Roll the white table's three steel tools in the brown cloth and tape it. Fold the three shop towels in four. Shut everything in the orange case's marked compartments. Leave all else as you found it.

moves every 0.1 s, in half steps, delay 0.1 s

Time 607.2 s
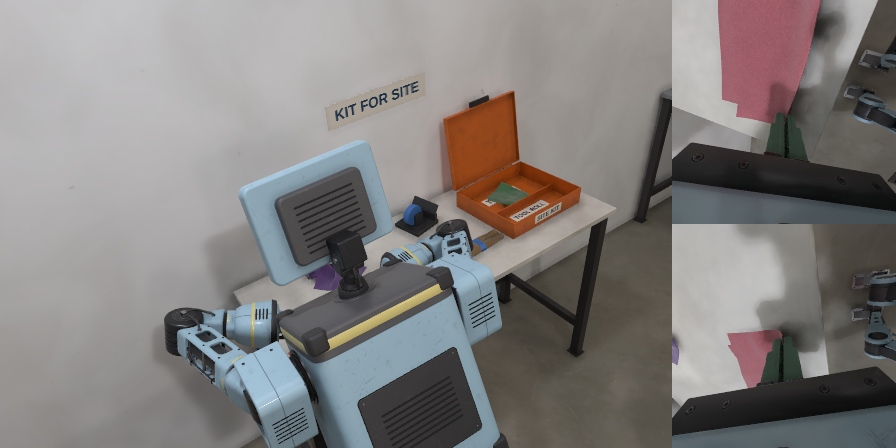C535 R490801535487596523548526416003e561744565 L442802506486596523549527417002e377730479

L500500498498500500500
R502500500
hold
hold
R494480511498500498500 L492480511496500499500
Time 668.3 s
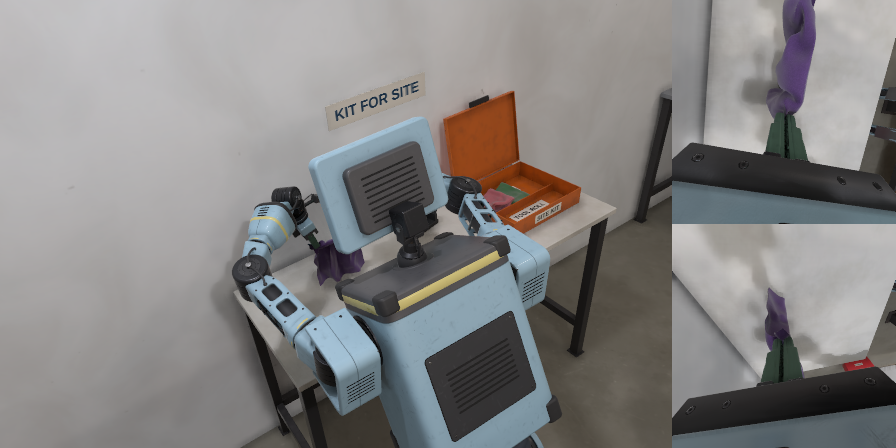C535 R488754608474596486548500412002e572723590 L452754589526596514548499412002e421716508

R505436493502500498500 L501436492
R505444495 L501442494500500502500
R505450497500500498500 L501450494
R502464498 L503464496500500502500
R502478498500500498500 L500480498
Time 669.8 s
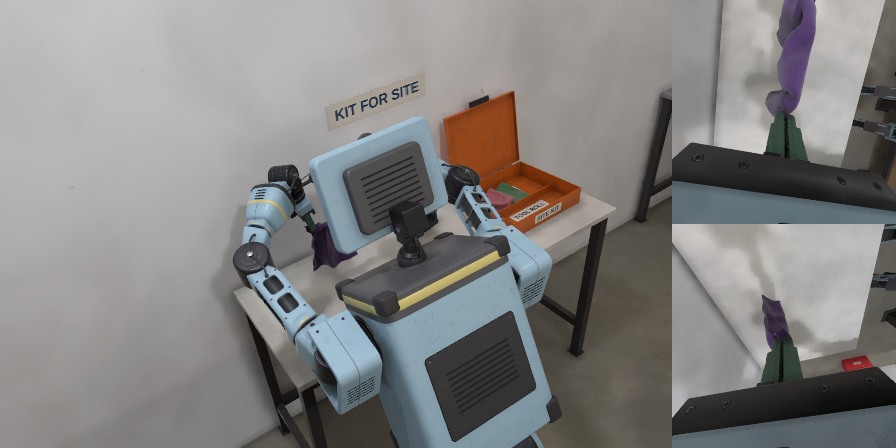C535 R490736607476596487548500412002e569712588 L453736587525596513548499412002e424706508

hold
hold
hold
hold
hold
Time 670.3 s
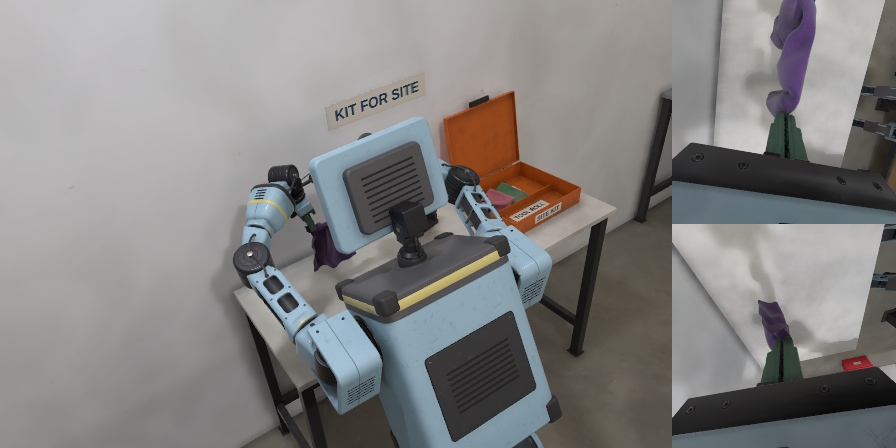C535 R490736607476596487548500412002e569712588 L453737587525596513548499412002e424706508

hold
hold
hold
hold
R491510521500500498500 L489510521498500502500
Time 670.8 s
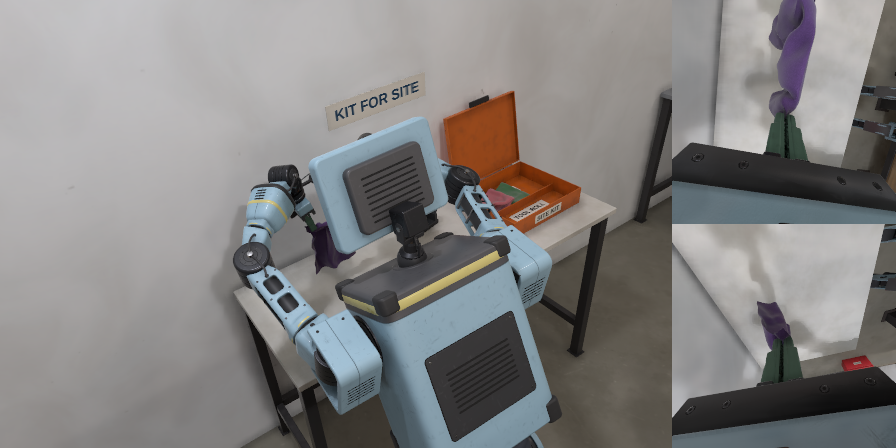C535 R490736607476596487548500412002e569712588 L453737587525596513548499412002e424706508

R479520543 L480520541
R476526549503500496500 L478528549497500504500
R479526543 L479528543
R485524532 L485526530499500504500
R488528523502500498500 L489528521
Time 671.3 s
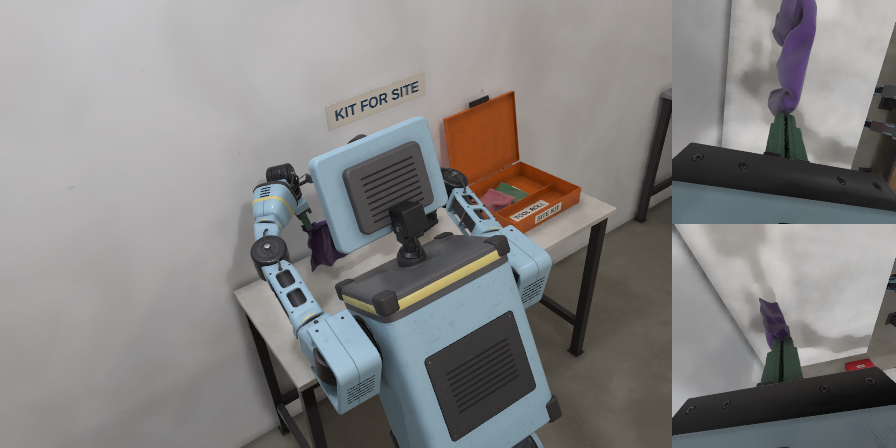C535 R485742617478597488548499412002e561712586 L447742596523597511548499412002e434707515

R495530509 L497530510
R500530498504500499500 L500530498502500502500
R511528483506500501500 L507528483505500505500
R517528468506500503500 L513526470507500505500
R523528455507500505500e566518516 L519526458507500505500e432506457
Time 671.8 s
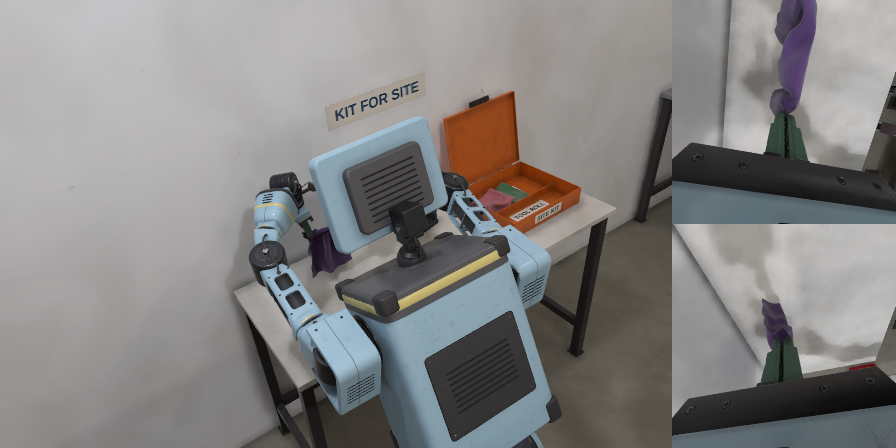C535 R485750616478597491548503412002e561716587 L448750596520597513548502412002e432711515

R526530447507500505500 L522530451509500505500
R529532444507500505500 L527532443510500503500
R529536442508500503500 L527534439508500503500
R529540440508500503500 L527540439508500503500
R529542442508500503500 L527542443508500503500
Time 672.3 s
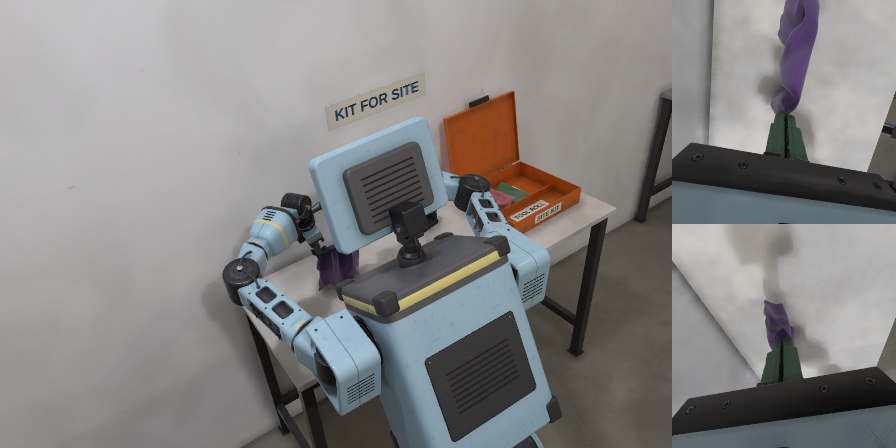C535 R493760600473596500547513413002e582723590 L456760580515596522547512413002e413715501

R528542448506500503500 L524540447508500503500
R526540451506500503500 L524538449506500503500
R523538453506500503500 L521538453506500503500
R523538453504500503500 L521538455505500505500
R523540455504500503500 L519540456505500505500
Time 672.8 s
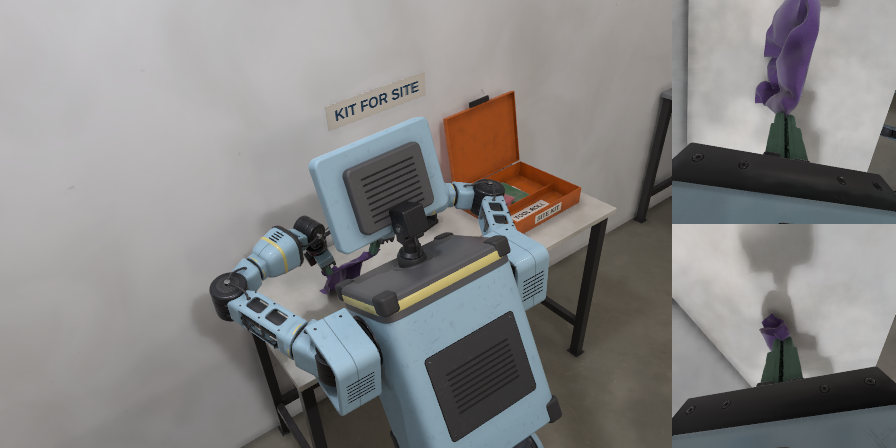C535 R499769588471595505547519414002e590728590 L462770568513595527547518414002e408718495

R523540457506500503500 L521540457506500503500e490510486
R520540459 L519540458e490510486
R520540461502500500500 L518540460504500501500
R520544461502500500500 L518544462
R520544463504500501500 L518544462502500502500
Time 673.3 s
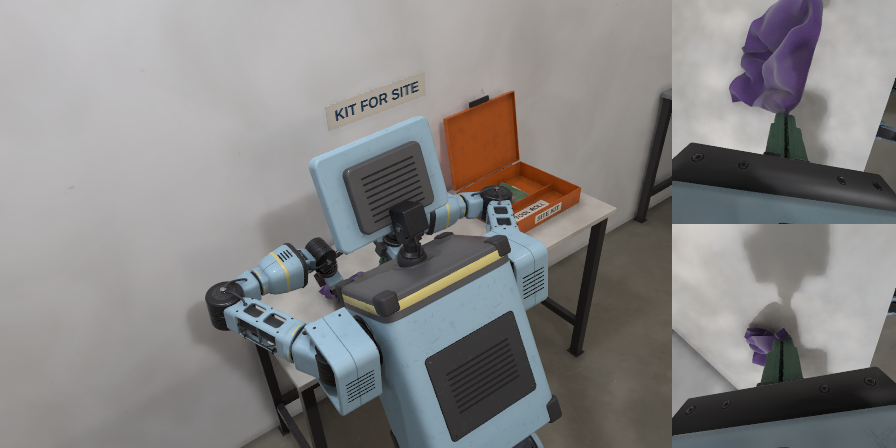C535 R505781576469595508546523414002e597734589 L468782556511595531547522414002e404723490

R520544463 L518542462502500502500
R520542463 L518542462
R520542461 L518542460
R520542461e509520495 L518542460
R520538461e507514497 L518538460
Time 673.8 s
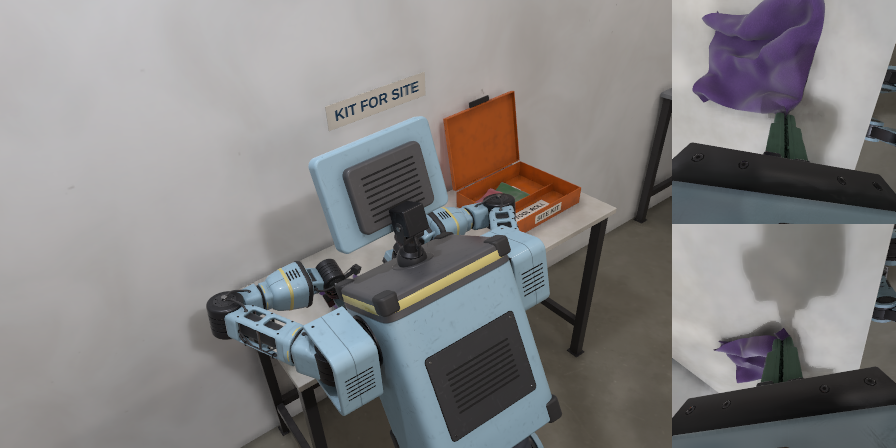C535 R510792566468594509546524415002e600740588 L473792546510594531546523414002e403729489

R518534464e505518497 L518536462
R517528468498500500500 L515528468498500500500
R514522472496500497500 L512524472496500497500e502510500
R512516477496500497500 L512516477496500497500
R509512481496500497500 L509512483496500499500
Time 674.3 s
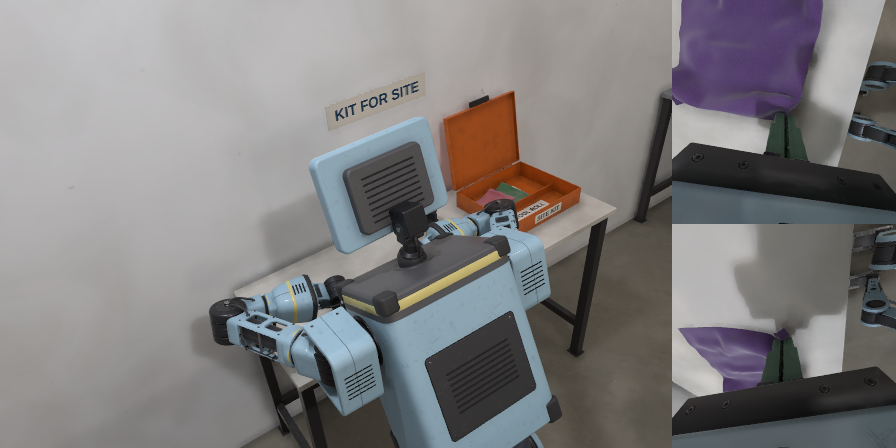C535 R515800558469595507546522414002e601745587 L477800537512595529547521414002e403734489

R506508487 L506508487
R505506493498500498500 L503504490498500500500
L501502496
hold
R500500500500500500500
hold
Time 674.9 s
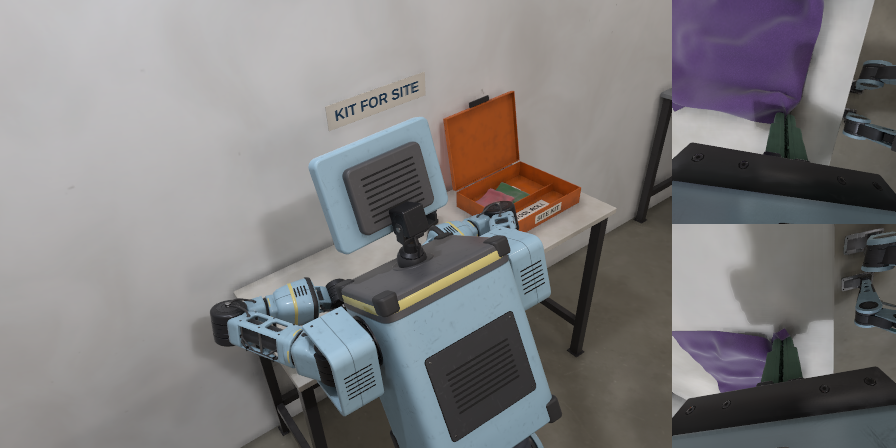C535 R516801555470595506547520414002e601746586 L479802535512595528547519414002e404735489

hold
hold
hold
L500498498
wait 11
R500500500500500500514 L498500500500500500514
R500500500500500500508 L498500500500500500508
L500500500
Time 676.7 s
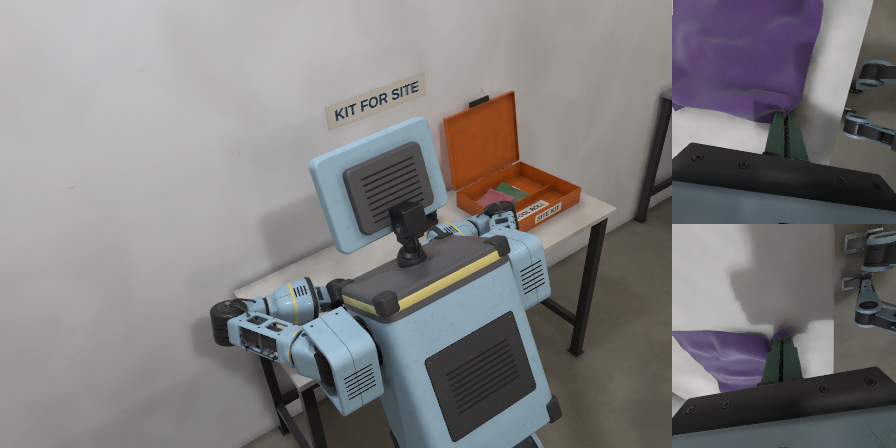C535 R516801555470595506547520414006e601746586 L479802535512595528547519414010e404735489

hold
L500500500500500500497
hold
L500500500500500500505
hold
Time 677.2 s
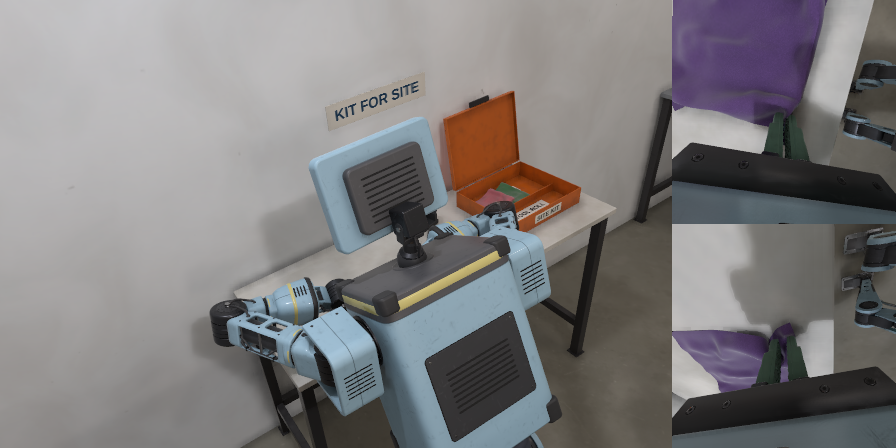C535 R516801555470595506547520414010e601746586 L478802535512595528547519414006e403735489

hold
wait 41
R500500500500500500510 L500500500500500500510
hold
hold
hold
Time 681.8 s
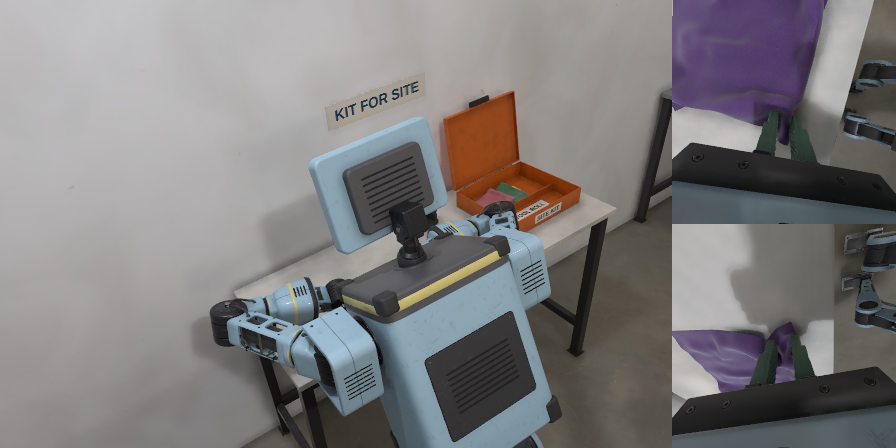C535 R516801555470595506547520414020e601746586 L479802535512595528547519414020e404735489

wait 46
R500500500500500500510 L500500500500500500510
hold
hold
hold
hold
hold
R506482501500500500503 L494482497500500500503
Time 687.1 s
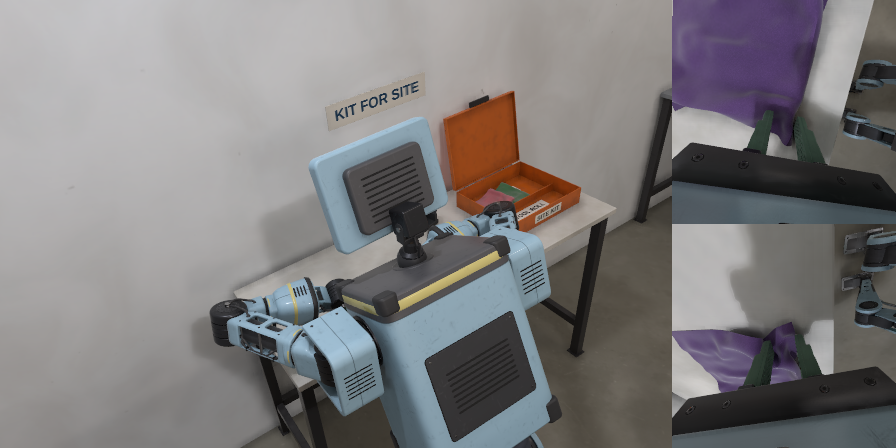C535 R516801555470595506547520414030e601746586 L479802535512595528547519414030e404735489

R512464504500500500505 L491464495500500500505
R511454510500500498500 L486456496498500502500
R508456515499500496507 L486456502496500501500
R500458528497500491500 L479456517491500503500
R494458540496502485500 L473458528487500506503
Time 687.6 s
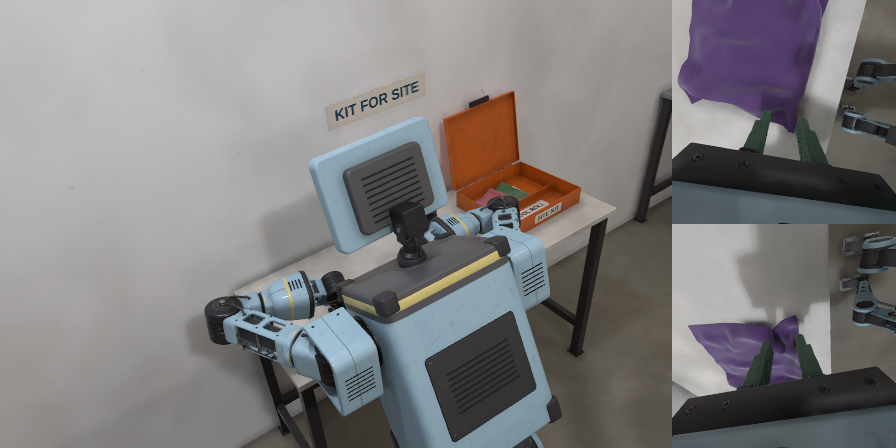C535 R518792558472596505547518414037e603739587 L475792534511596526547518413035e402728487

R487458549497502481500e468458513 L470458540483498507500
R484458554497500481500 L467458545481498507500e517458523
R483458556495500479500 L467458545481498507500
R484458554495502479503 L469458544480498509500
R484464550497502481500 L471464542483498507500
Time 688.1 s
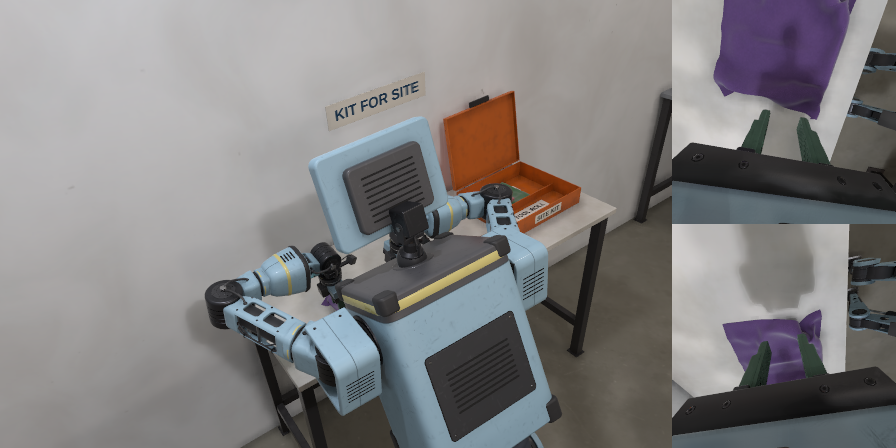C535 R514780571490599502548506413038e593730590 L467780546505599510547506412038e406718493

R485468544498502486500 L474468537485500506500
R489476531500500490500 L482476526489500504500
R495486517499500494500 L490484515493500503500
R499494508
hold
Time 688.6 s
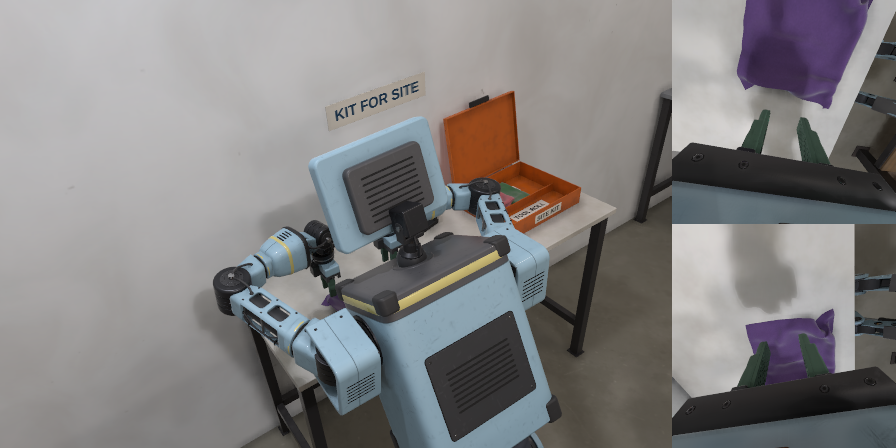C535 R511774580500600500548500412040e587726590 L461774553501600499548499412038e410715497

L500500500
hold
R501504496500500500490 L497504504500500502491
R508524477 L489528521
R517544458500500500481 L480554539500500500481
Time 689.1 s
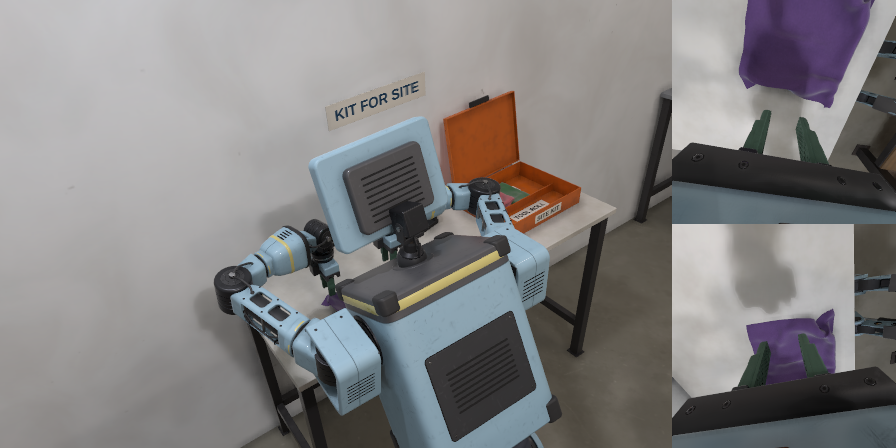C535 R512776578500600500548500412030e588727590 L460776555500600499548499412029e410716498

R520556448 L476566549
R520556446500500500490 L474566549500500500492
R521556444 L477562545
R520556446500500500496 L478558541500500500493
R520552450 L483550534
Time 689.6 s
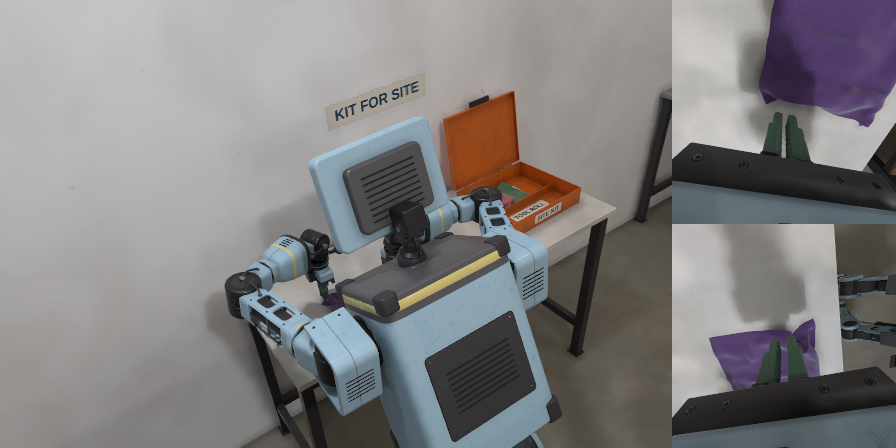C535 R518791564500600500548500412002e590736590 L454793567501600498548498412000e415727503

R517548458500500500495 L488544524
R510540471 L494534515502500500500
R507534481e498514498 L495528509
R503526490 L497522506
R500522498 L500518502
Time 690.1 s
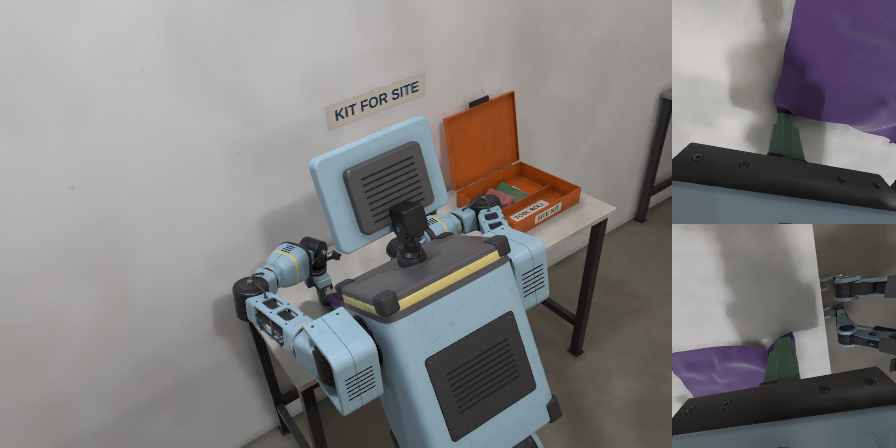C535 R520801557500600500548500412000e590741589 L451802571500600499548499412000e417731505

R500518500 L500512500
R500514500 L500510500
R500508500 L500508500
R500504500
R500504500
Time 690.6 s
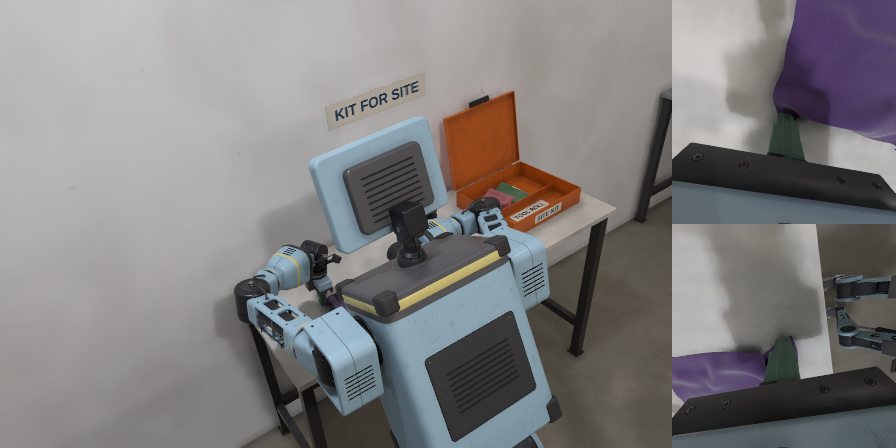C535 R520804556500600500548500412000e590743589 L451804571500600499548499412000e417733505

hold
hold
L500502500
R500502500
L500504500
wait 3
L498502502
R502502498 L493504507
R503502496 L490504511
R503502496 L488504512
R505504497 L488504512
